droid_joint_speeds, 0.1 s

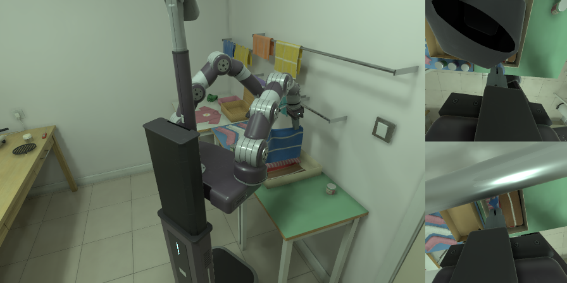R joints -12 47 9 63 -10 53 53, 610 -104 278, 17 -11 -98, -57 -82 -1, 2. L joints -25 24 16 96 3 33 -12, 464 -9 287, 15 -11 -98, -57 -82 0, 2. Torso joints 789. Base. Camera -573 -630 927, 61 61 -50, 68 -73 -6

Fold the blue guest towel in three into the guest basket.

[0.03, 0.19, -0.01, -0.13, 0.06, 0.02, -0.07, 0.97, 0.00, 0.11, 0.07, -0.02, 0.02, -0.16, -0.02, 0.97, 0.000, 0.000, 0.000, 0.00]
